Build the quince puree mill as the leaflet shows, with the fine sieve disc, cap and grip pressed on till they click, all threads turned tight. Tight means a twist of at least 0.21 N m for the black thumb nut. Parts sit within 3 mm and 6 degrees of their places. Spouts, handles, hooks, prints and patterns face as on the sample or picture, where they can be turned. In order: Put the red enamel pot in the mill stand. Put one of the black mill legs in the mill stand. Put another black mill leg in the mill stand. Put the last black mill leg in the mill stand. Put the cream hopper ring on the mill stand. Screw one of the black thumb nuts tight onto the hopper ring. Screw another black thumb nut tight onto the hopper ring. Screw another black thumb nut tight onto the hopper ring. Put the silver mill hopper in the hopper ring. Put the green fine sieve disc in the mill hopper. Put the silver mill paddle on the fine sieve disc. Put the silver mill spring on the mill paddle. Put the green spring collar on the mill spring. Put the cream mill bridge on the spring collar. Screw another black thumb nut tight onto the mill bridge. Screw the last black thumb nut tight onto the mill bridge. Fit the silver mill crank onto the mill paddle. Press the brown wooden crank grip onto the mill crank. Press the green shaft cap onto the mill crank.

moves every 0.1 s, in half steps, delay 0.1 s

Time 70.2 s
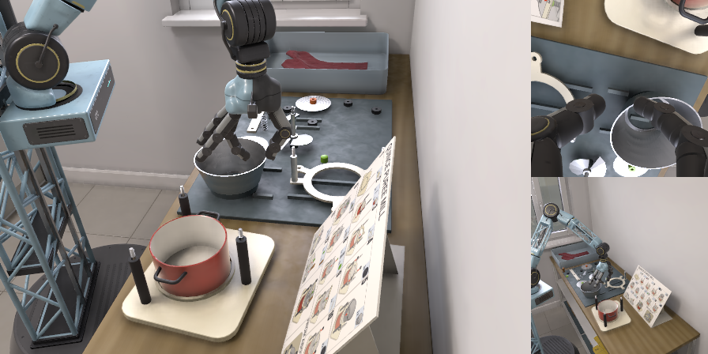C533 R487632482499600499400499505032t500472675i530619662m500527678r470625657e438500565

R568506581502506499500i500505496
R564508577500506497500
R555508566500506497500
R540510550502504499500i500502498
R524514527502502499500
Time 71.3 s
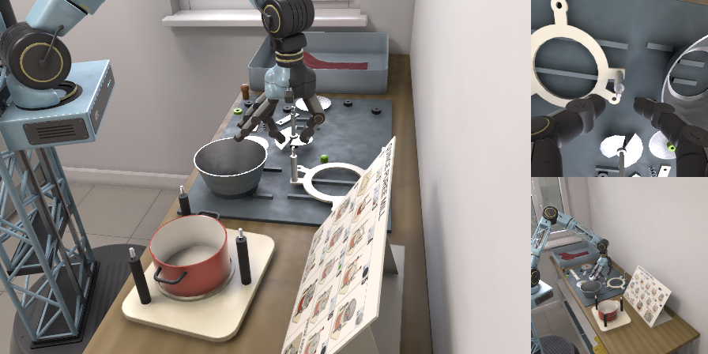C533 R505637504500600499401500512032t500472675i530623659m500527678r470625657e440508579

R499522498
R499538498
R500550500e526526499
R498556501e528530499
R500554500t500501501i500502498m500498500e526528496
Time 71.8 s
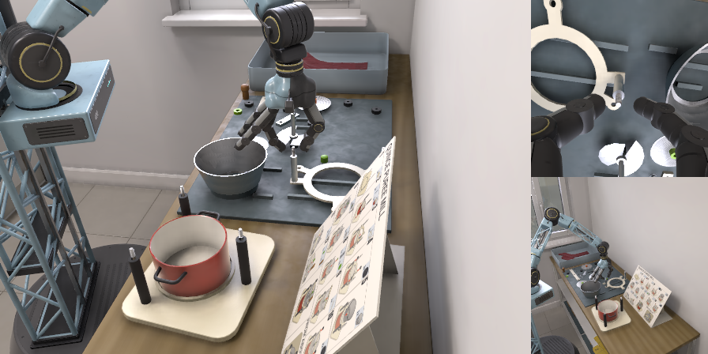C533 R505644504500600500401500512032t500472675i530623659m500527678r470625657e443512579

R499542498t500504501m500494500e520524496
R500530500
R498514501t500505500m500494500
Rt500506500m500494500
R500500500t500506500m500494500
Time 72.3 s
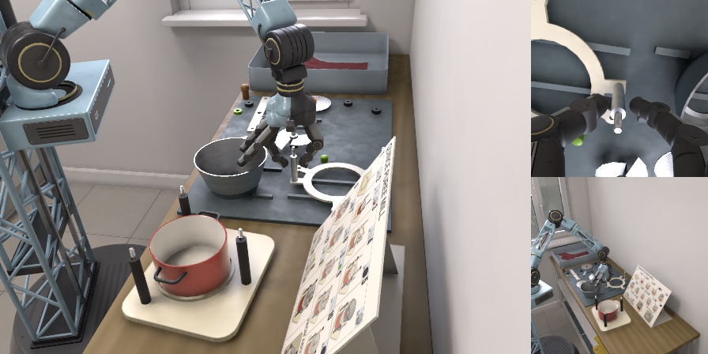C533 R505654504500600499401500512023t500475676i530622660m500521678r470625657e448517579

Rt500506500m500494500
Rt500501500m500494500
Rt500502499m500498499
Rt500514494i500501499m500480490r500496503
Rt500526487i500497502m500463478r500493506
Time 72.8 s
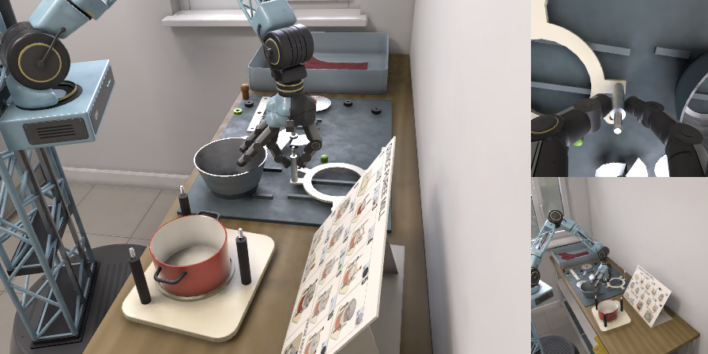C533 R505654504500600499401500512013t500479676i530622660m500516679r470624657e448517579

Rt500534481i500494505m500453468r500493506
Rt500533482i500492506r500492506
Ri500494504r500492506
Ri500495503r500492506
Ri500499501r500492505
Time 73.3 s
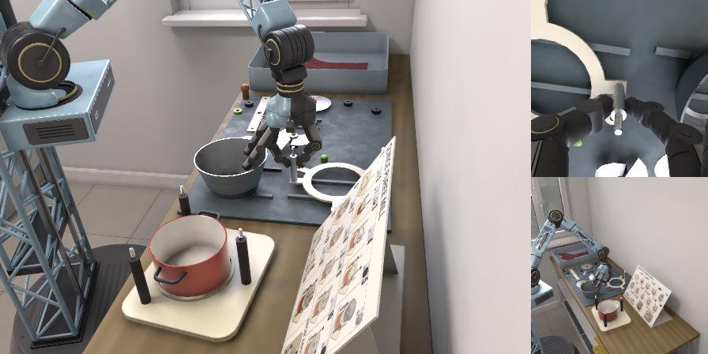C533 R505654504500600500401500512009t500482675i530608670m500514677r470614666e448517579

Ri500502499r500492505
Rr500492505
Rr500492505
R500498500502500499500r500492504
R497490500501500492500
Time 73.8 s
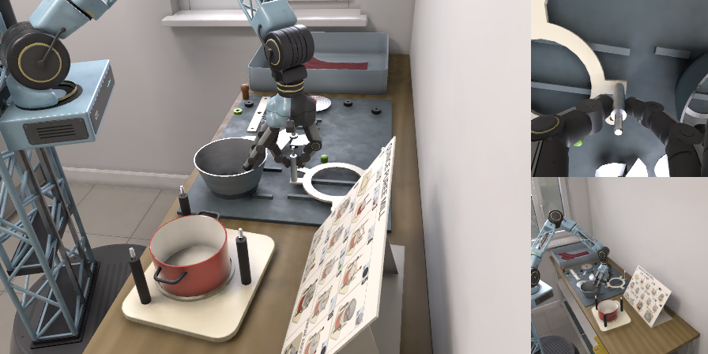C533 R505654504500600500401500512009t500482675i530608670m500514677r470602673e448517579

R497480500499500480500r500496502
R496468501498500473500r500496502
R494460500496500471500
R494446500497500479500m500456472
R495436497497500487500
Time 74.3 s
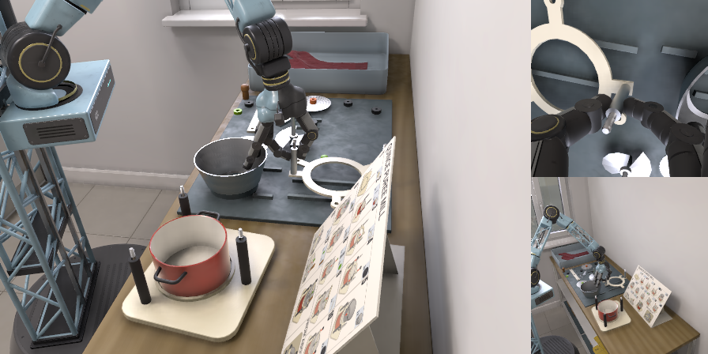C533 R505648504517598498402517511009t500480676i530608670m500513676r470595676e440506575

R486430481498494494500
R477430462499484498500
R462432438500476500500e468456454
R452438423498470501500e472458440
R445452412498466501500e478462426
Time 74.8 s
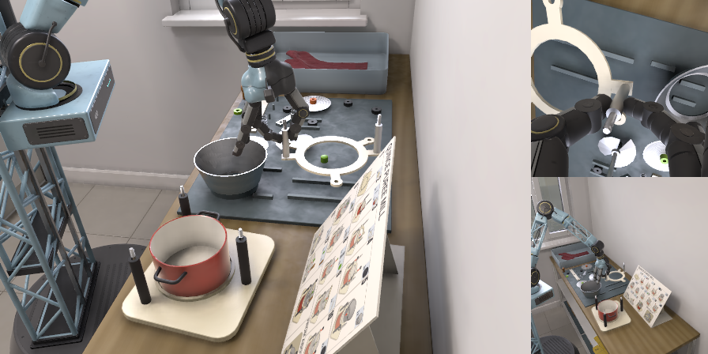C533 R499630495520598500402520499009t500480676i530608670m500513676r470595677e429494570

R441464405498464501500
R440476404501462502500
R440480406501462502500
R439484405500462500500
R440484406500462500500t500534481m500457474
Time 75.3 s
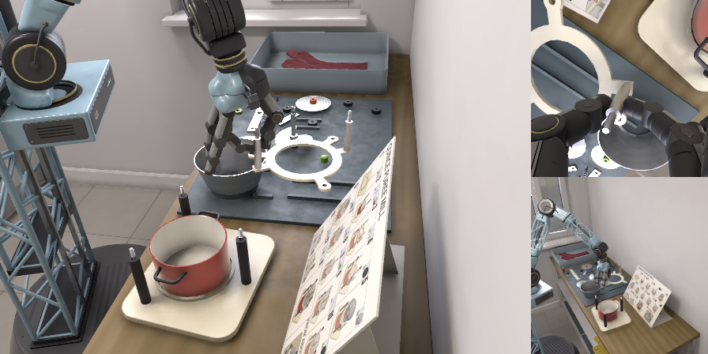C533 R483623471516599506407517466009t500480676i530608670m500513676r470595677e425486549

R441484405500464500500
R441484405502464499500
R439484405502462499500
R439484405503462497500e504508425
R440486406503462497500e507512425
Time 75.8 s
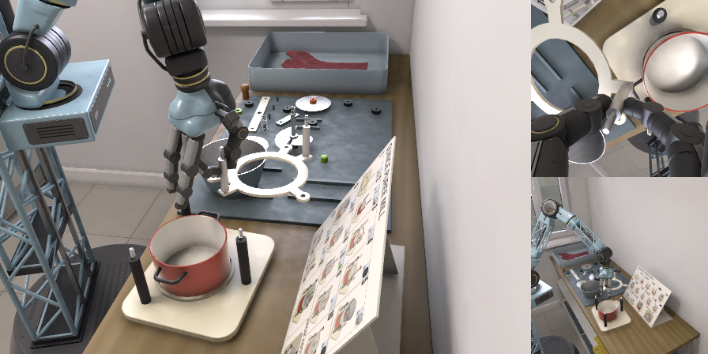C533 R468619446513599511424517437009t500480676i530608670m500513676r470595677e425485529

R441486405503464497500e501512422
R440484404503464497500
R439484405503462497500
R441486408505462496500
R444486411505466496500
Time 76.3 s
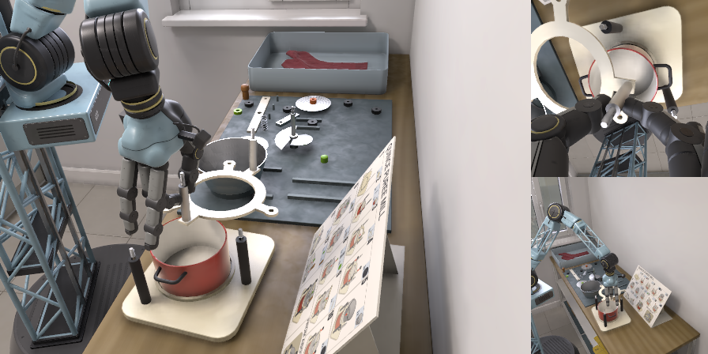C533 R452616422509598517450519416008t500481676i530608670m500513676r470595677e425488510

R451490426505472496500
R463496442502478496500
R478506466502486496500
R490514485502494499500
R497510497t500534480
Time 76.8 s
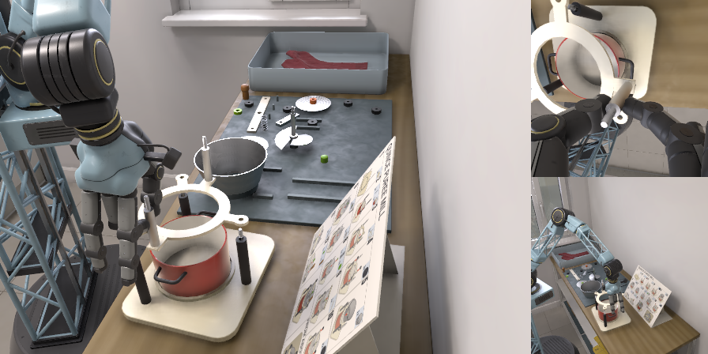C533 R442616407508598520469522408008t500481676i530608670m500513676r470595677e424493494

hold
R498498501
hold
hold
Rm500458475
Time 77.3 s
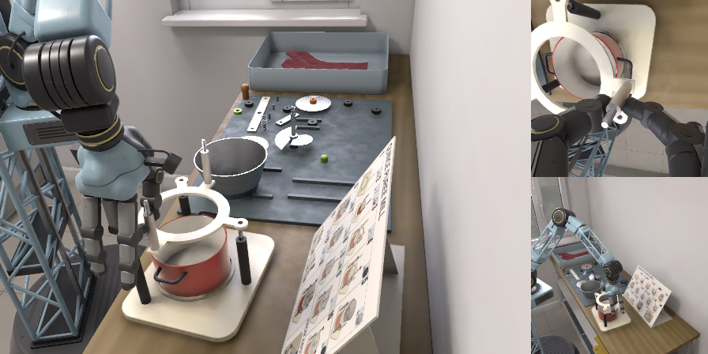C533 R442617407508598520469521407008t500481675i530608670m500513676r470595677e425493493

R498500501504500499500
R496508501506498498500
R493516501506498495500
R493518501506500495500
R494514502506500495500
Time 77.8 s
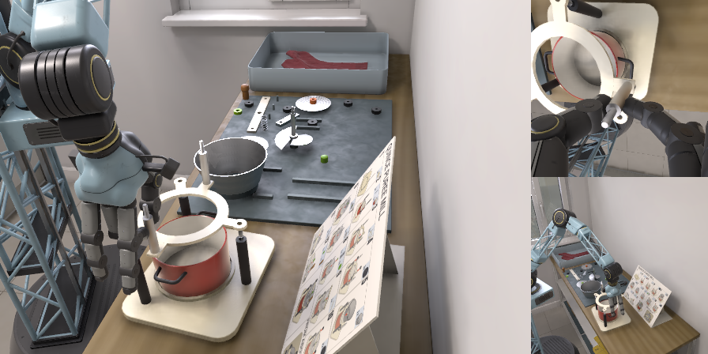C533 R442620407509597522470524408008t500481675i530608670m500513676r470595677e425494491

hold
hold
hold
hold
R500500500
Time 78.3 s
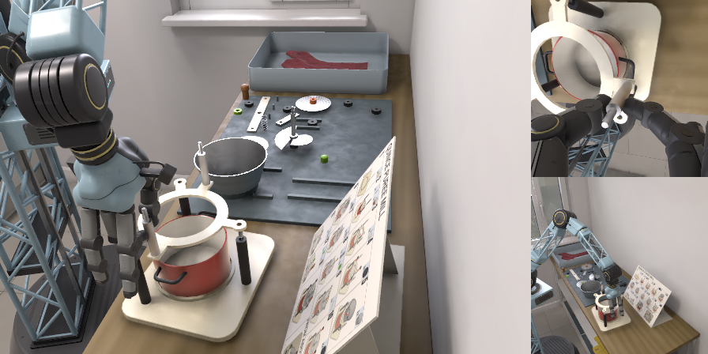C533 R441621407510597523470526408008t500481675i530608670m500513676r470595677e424495489

R500504500
R500508500
R498508501
R498508501
R500508500
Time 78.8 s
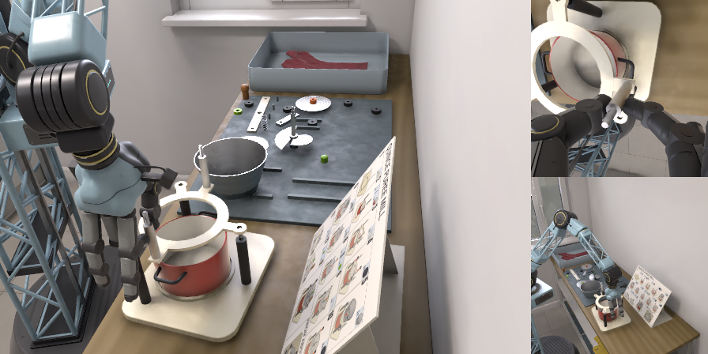C533 R441623407510597524470526408008t500481675i530608670m500513676r470595677e425495489

R500510500
R500510500
R498508501
R498508501t500535480m500459476
R500510500
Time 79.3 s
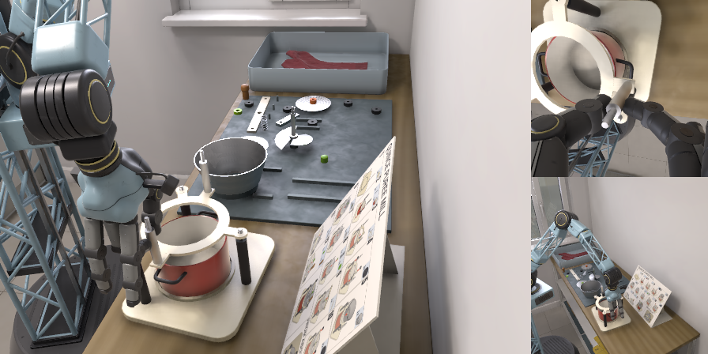C533 R441626407510597524470526408008t500481675i530608670m500513676r470595677e426496488

R500510500
R500498500
hold
Rt500522487m500460472
Rt500522488
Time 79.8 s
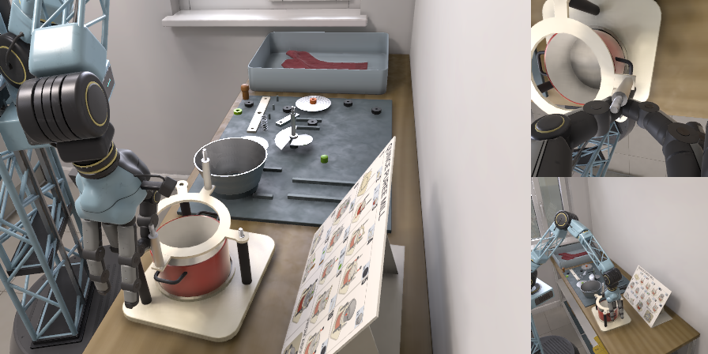C533 R440626407511597524470526408000t500492671i530608670m500508675r470595677e426497487

hold
hold
hold
R503500500497500500500t500491504i500504497m500506503r500508496
R500498503496500498500t500494504i500516487m500502503r500530480
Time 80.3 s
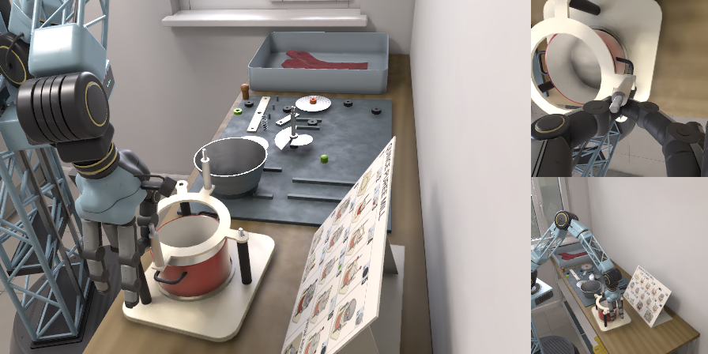C533 R440626407511596524470526408000t500492671i530608670m500508675r470595677e426497487

R500494506493500495500t500496504m500501503
R497492505492500494500t500495502m500498501
R495492507490500495500t500507497i500503497m500488494r500506495
R495492507490500495500t500520490i500494505m500471483r500496503
R497498508493500495500t500532482i500492506m500457468r500493505
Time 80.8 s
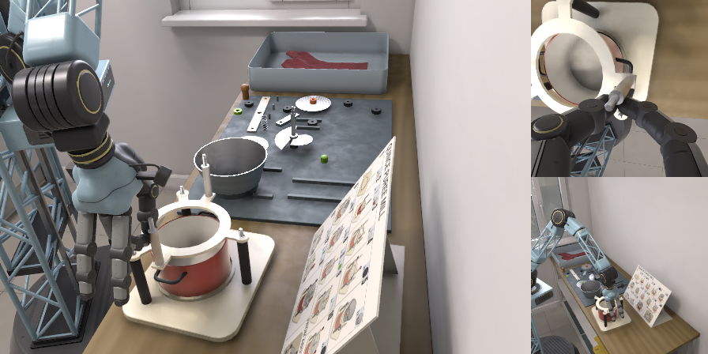C533 R440625408514597518471521407000t500486675i530623658m500506676r470623658e422493491

R498506504i500492506m500458470r500492506
R500512500497500500500t500496502i500500501m500505503r500497502
R502512499t500499502i500509493m500501503r500508495
R500508500t500500502i500509493
Rt500503501
